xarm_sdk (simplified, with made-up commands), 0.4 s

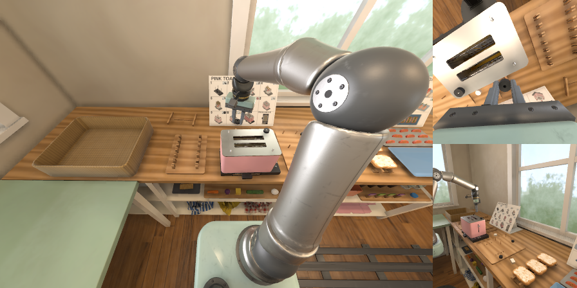R 506 52 1049, 0 -1 -100, 37 93 -1, 24. Base. Camera 10 150 1481, 64 0 -77, 0 -100 0
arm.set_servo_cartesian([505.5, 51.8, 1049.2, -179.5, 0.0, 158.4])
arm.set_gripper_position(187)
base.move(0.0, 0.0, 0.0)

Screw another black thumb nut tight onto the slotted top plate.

arm.set_servo_cartesian([483.5, 89.2, 1041.5, -179.7, 0.1, 182.3])
arm.set_gripper_position(126)
